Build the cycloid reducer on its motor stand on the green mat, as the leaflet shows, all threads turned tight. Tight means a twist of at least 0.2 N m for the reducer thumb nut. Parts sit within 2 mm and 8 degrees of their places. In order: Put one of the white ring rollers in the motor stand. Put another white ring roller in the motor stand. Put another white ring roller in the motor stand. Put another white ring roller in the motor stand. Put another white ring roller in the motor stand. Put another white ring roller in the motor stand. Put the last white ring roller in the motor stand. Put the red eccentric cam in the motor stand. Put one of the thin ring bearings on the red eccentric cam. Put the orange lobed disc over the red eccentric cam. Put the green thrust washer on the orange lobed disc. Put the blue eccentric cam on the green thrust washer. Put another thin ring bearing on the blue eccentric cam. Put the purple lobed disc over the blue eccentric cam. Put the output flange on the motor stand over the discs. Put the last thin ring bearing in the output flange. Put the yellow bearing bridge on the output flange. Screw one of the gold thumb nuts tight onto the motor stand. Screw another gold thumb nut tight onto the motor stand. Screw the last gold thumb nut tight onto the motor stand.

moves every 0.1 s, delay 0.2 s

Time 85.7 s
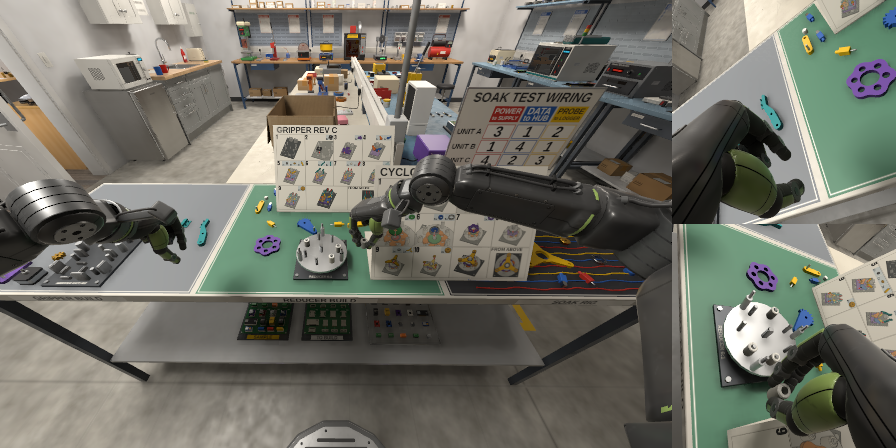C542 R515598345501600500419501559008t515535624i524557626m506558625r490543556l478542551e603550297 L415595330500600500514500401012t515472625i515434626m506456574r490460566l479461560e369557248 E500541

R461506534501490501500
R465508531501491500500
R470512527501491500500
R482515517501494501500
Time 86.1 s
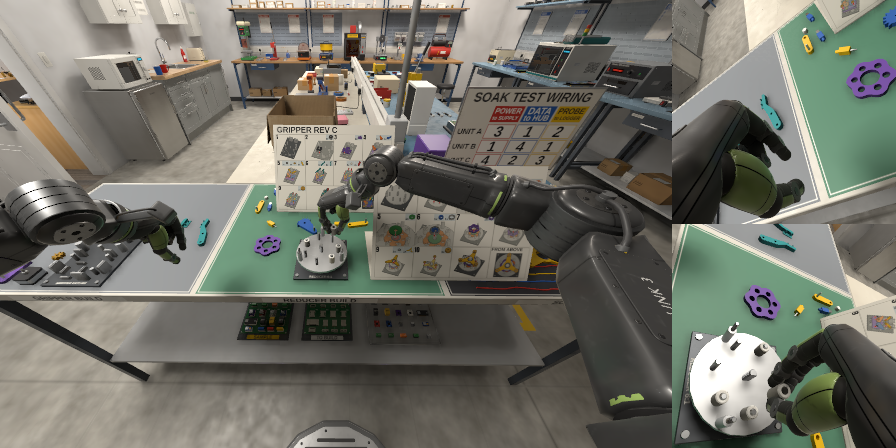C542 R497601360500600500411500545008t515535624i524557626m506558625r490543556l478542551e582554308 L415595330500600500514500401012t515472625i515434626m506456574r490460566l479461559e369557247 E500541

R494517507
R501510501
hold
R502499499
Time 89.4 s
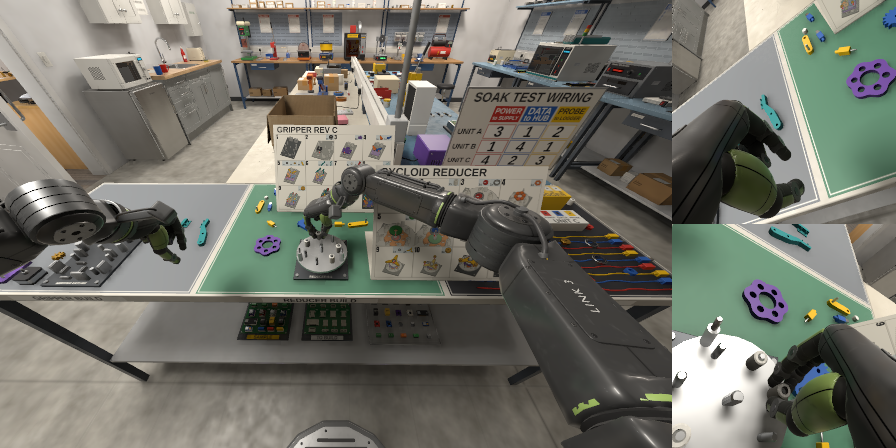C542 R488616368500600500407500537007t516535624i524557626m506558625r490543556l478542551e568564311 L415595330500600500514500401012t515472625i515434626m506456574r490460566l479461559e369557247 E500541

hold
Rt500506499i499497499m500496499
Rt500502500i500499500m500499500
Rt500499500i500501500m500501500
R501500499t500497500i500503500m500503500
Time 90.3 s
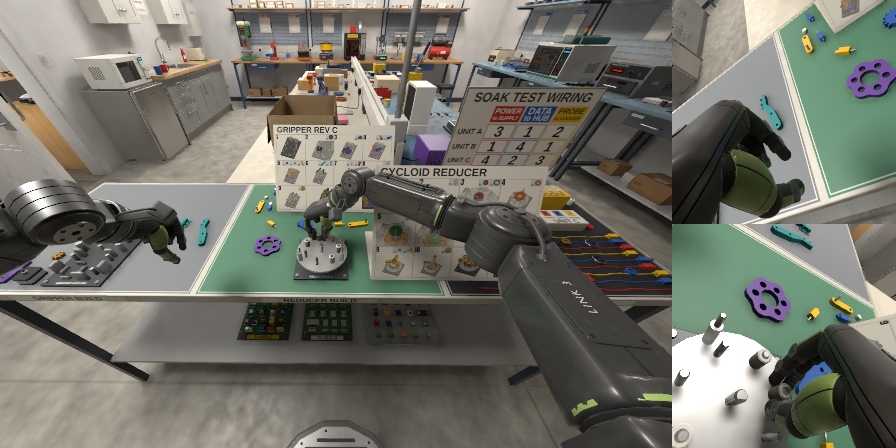C542 R488617368500600500407500537015t515531625i524560626m506562626r490543556l478542551e567565311 L415595330500600500514500401012t515472625i515434626m506456574r490460566l479461559e369557247 E500541

Rt500500499r500498506l500499504
Rr500499503l500499503
R501497499t500499500r500497504l500500505
R501486499r500498504
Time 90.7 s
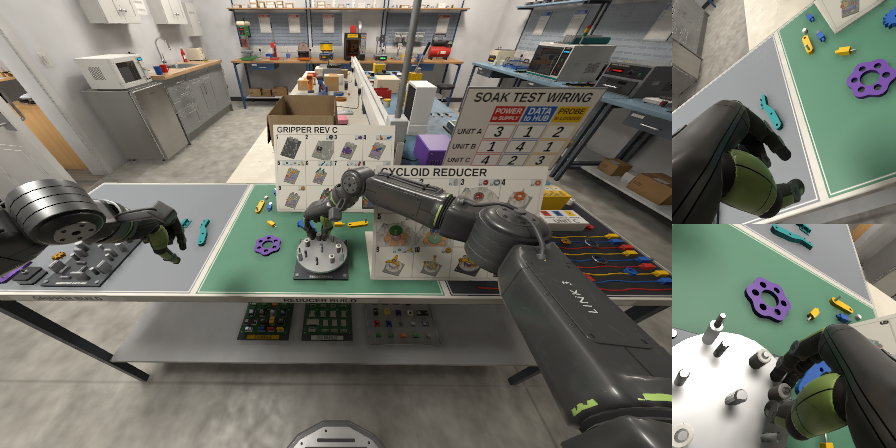C542 R488617368500600500407500537018t515531624i524564626m506564626r490542560l478540554e567565311 L415595330500600500514500401012t515472625i515434626m506456574r490460566l479461559e369557247 E500541

R501474496l501500504
R501468482
R501469466r500501502
R501479455e524482495
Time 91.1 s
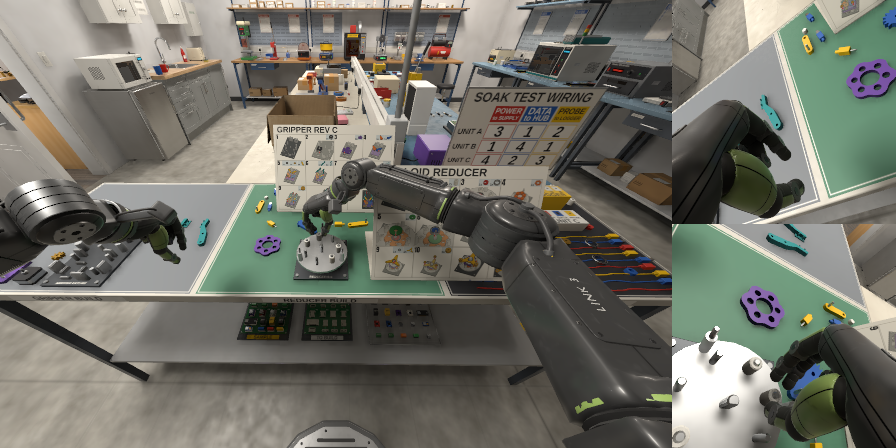C542 R488610367500600500407500537019t515530624i524564626m506564626r490539564l479539559e568562311 L415595330500600500514500401012t515472625i515434626m506456574r490460566l479461560e369557247 E500541

R501490449e523483494
R503497447 Le500498502
R508499449499502500500
R523498460500507500500
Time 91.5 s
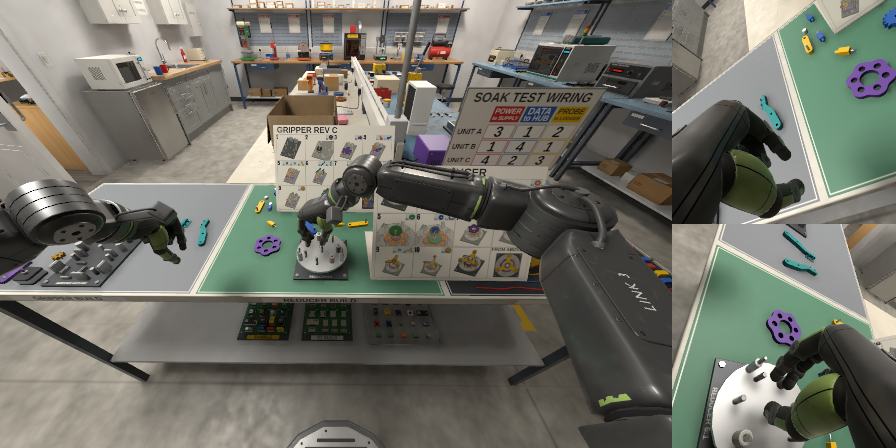C542 R488603347500600501407500537019t515530624i524564626m506564626r490540566l479539559e579554309 L415595330500600500514500401012t515472625i515434626m506456574r490460566l479461559e369557247 E500541

R540499474500511500500
R550498487499513500500
R554499497499513500500
R554499502499514500500
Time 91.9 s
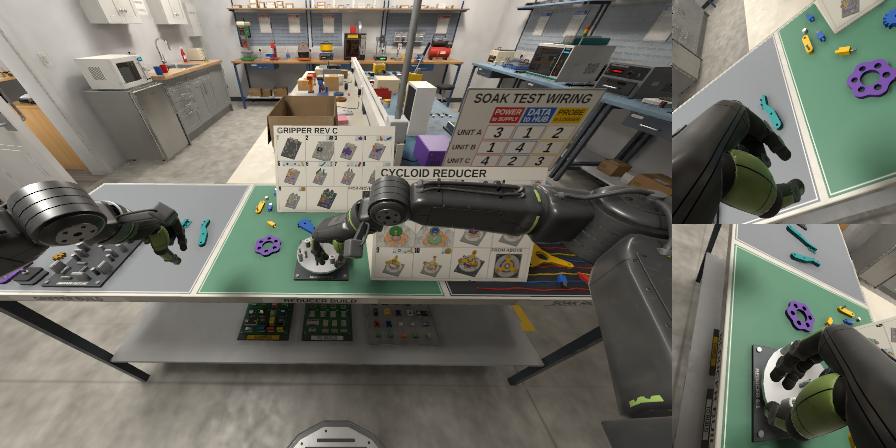C542 R501603332500600501412500548019t515530624i524564626m506564626r490540566l479539559e594551303 L415595330500600500514500401012t515472625i515434626m506456574r490460566l479461559e369557248 E500541

R553499503499514500500
R553498503500514499500e534499467
R553499503500514499500e530498466 Le500500502
R553499503500514499500
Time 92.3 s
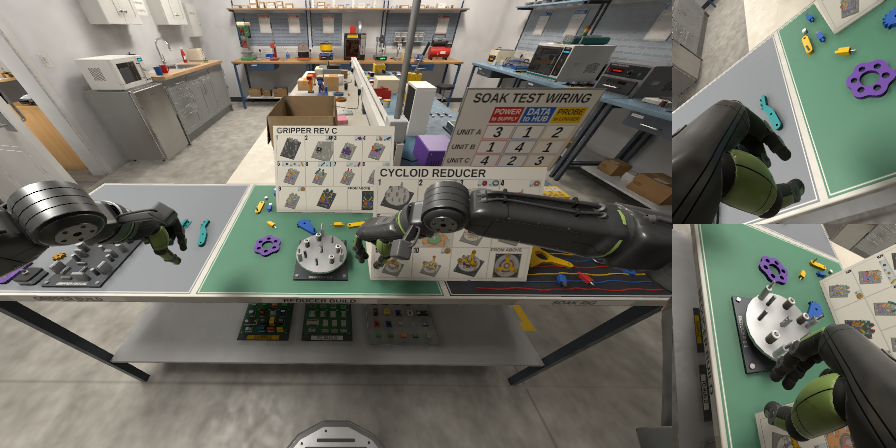C542 R523603333500600500424499565019t515530624i524564626m506564626r490540566l479539559e611552290 L415595330500600500514500401012t515472625i515434626m506456574r490460566l479461559e368557247 E500541

R553498503500514500500
R554499502499514500500
R554499503500514499500
R552499503500514499500
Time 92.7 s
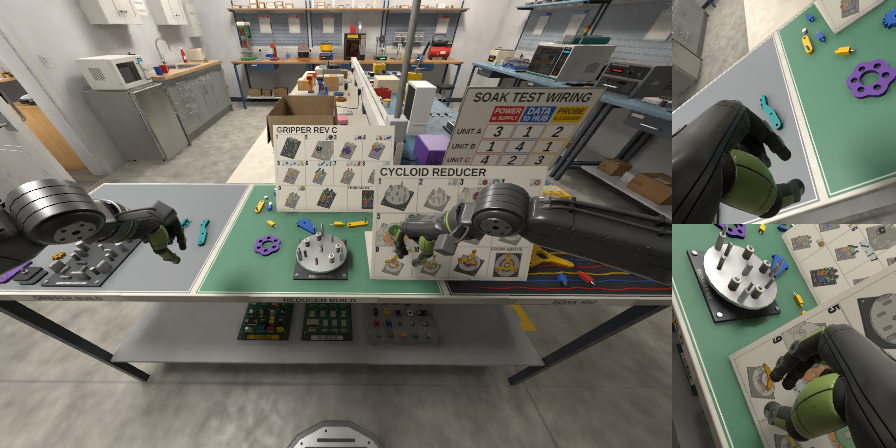C542 R547602335500600500440499580019t515530624i524564626m506564626r490540566l479539559e623552274 L415595330500600500514500401012t515472625i515434626m506456574r490460566l479461560e368556248 E500541

R552499503500514500500
R553498503500514500500
R553498503500514499500
R553499503500514499500
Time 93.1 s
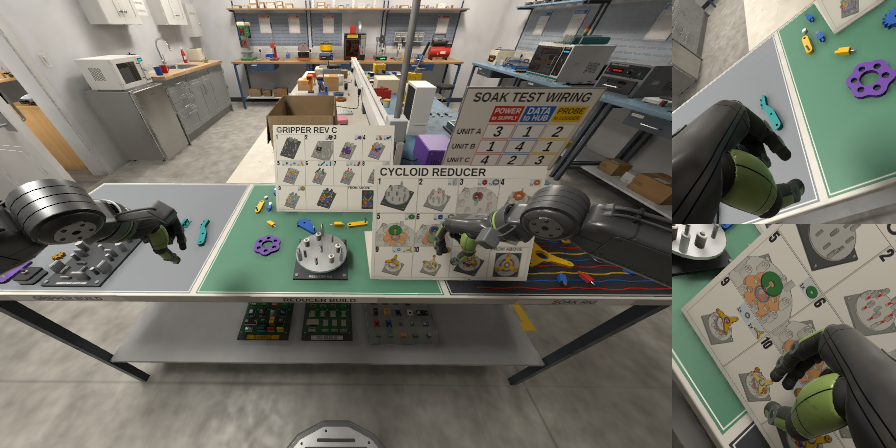C542 R570602337499600500459499591019t515530624i524564626m506564626r490540566l479539559e631554260 L415594330500600500514500401012t515472625i515434626m506456574r490460566l479461560e368556248 E500541

R552499502500514500500
R553498502500514500500
R552498503500514499500
R552499503500515499500
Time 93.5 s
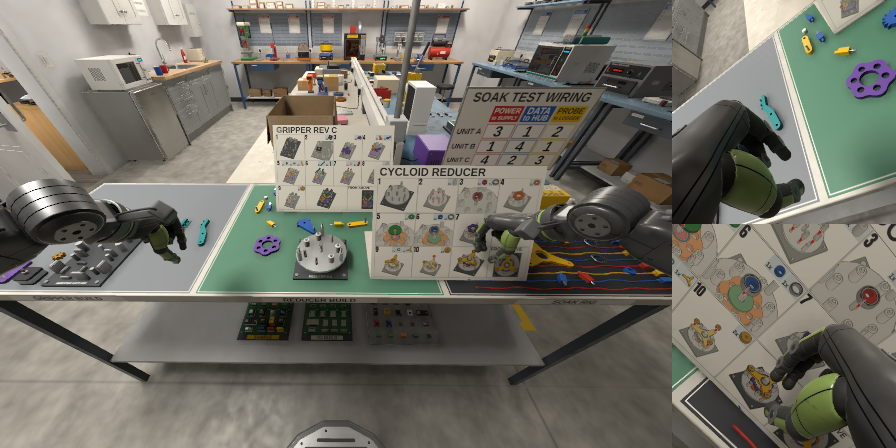C542 R593602339499600500479500598019t515530624i524564626m506564626r490540566l479539559e634555248 L414594330500600500514500401012t515472625i515434626m506456574r490460566l479461559e368556248 E500541

R552499502500515499500
R552498502500514499500
R553498503500514500500
R553498503500514500500
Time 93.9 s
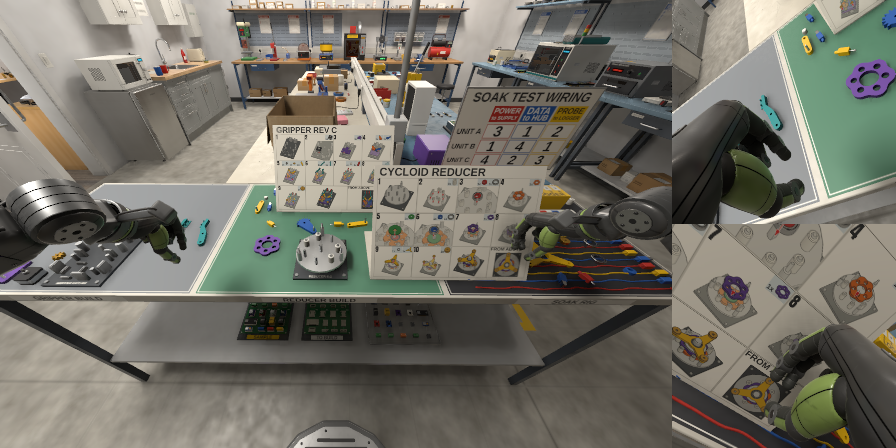C542 R616602340500600500501500600019t515530624i524564626m506564626r490540566l479539559e635556243 L414594330500600500514500401012t515472625i515434626m506456574r490460566l479461560e368556248 E500541

R552498503501514499500
R551498507501514499500
R547499512500513499500e497495518 Le500501500
R535499525500510499500e494494532
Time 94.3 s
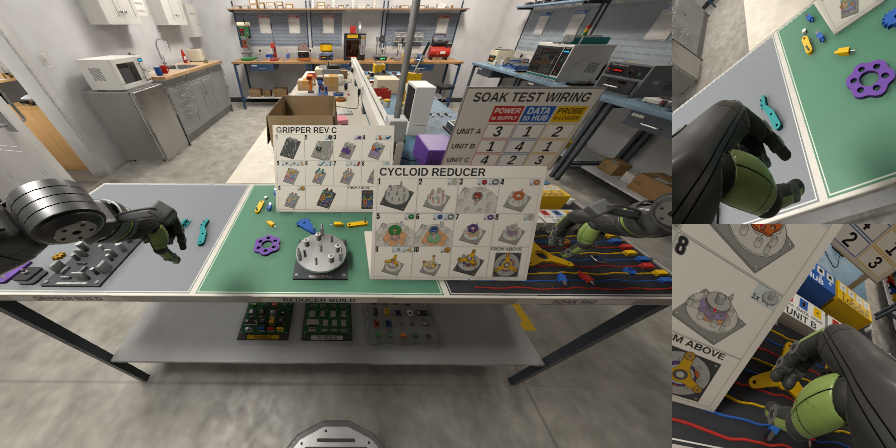C542 R640601342500600500523500597019t515530624i524564626m506564626r490540566l479539559e635556242 L414594330500600500514500401012t515472625i515434626m506456574r490460566l479461559e368556248 E500541

R522498537500506499500e490494543 Le500501500
R508500537e487495542
R501498530501501499500e488498532 Le500498501
R499497516e493500517
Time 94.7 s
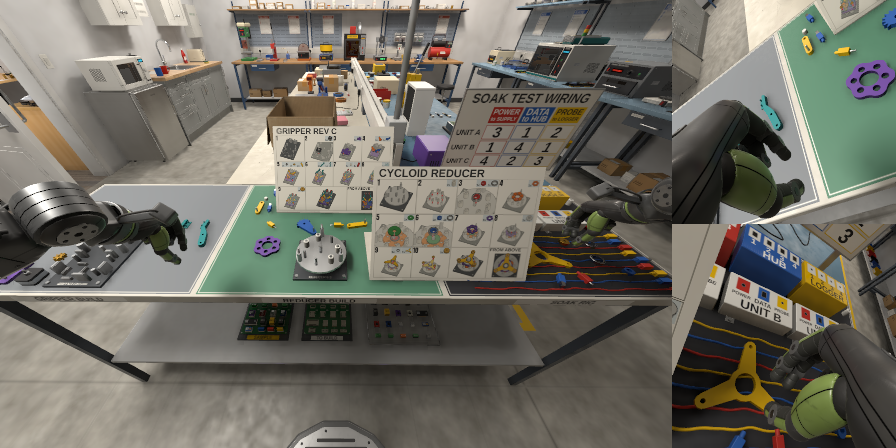C542 R654602354499600499535501594019t515530624i524564626m506564626r490540566l479539559e632555255 L414595330500600500514500401012t515472625i515434626m506456574r490460566l479461559e368557248 E500541

hold
R499498499
hold
hold
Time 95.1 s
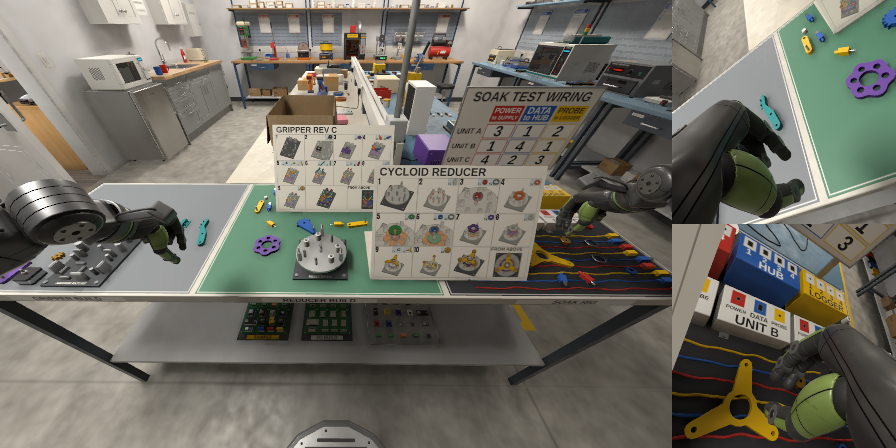C542 R654601360500600500536500593019t515530624i524564626m506564626r490540566l479539559e629554263 L414594330500600500514500401012t515472625i515434626m506456574r490460566l479461560e368557248 E500541

hold
R498499500
hold
R498499499
